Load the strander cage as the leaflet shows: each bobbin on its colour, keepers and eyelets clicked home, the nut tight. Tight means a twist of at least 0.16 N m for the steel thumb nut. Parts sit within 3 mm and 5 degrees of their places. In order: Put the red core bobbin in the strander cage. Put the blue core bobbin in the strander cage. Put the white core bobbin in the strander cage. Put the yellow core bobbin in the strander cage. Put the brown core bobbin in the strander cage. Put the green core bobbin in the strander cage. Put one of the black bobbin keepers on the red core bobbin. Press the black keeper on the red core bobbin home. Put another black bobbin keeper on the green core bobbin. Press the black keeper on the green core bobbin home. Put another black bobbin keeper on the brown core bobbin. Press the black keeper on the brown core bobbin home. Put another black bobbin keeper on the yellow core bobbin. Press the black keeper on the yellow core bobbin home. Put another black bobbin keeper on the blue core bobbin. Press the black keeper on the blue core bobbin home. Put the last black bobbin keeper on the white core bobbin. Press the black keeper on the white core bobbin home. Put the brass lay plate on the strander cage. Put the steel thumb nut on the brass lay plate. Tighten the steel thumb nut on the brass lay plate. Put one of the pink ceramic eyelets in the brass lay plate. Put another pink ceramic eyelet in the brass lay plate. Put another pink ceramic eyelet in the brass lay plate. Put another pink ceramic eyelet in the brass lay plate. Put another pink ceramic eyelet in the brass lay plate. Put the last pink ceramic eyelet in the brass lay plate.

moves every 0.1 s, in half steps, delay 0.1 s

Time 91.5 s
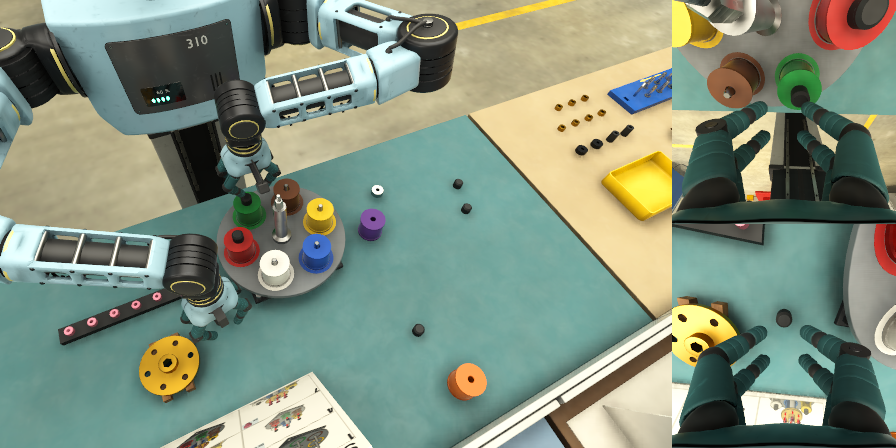C558 R458680308500600500581500559033t519475631i519524631m481525631r481476631e384607312 L468659373494598518410503456034t519526631i519475631m481476631r481524631e542594389

L503518503
L501518503
L501516503t500499501
hold
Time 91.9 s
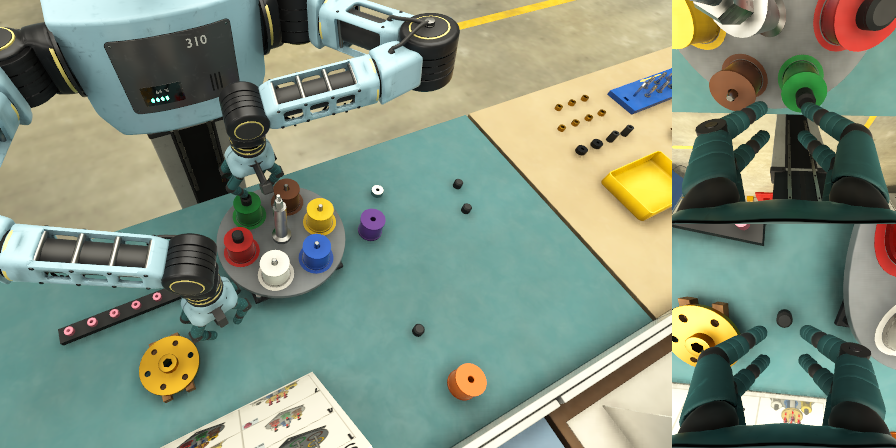C558 R458680308501600500581500559033t519475631i519524631m481525631r481476631e384607312 L469660373494598517410502456034t518525630i519475631m481475631r481525631e543595390

hold
R504516501 L501502503t501500502
R504532501 L501490503
R504544501 L499482502
